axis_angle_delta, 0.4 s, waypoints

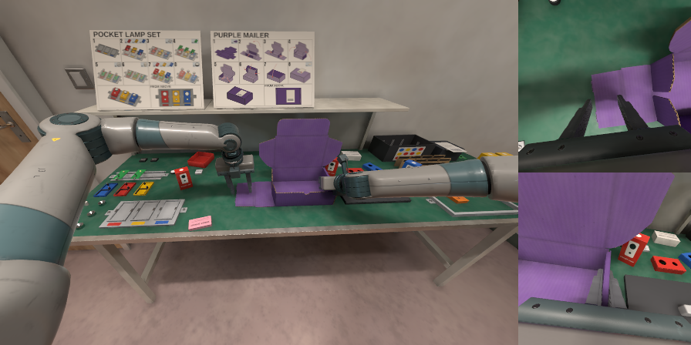R 790 -143 28, 80 19 -57, 23 -97 0, 10. L 659 192 31, 23 -3 -97, 23 -97 9, 60. Base. Camera 140 18 492, 81 16 -57, 19 -98 0

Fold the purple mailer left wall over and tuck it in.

right position: 0.1 -0.1 -1.3; rotation: 0.20 -0.98 -0.02 2.6; gripper: 0.8
left position: 0.1 -0.3 -0.8; rotation: 0.73 0.68 -0.02 0.1
base: 0.0 0.0 0.0
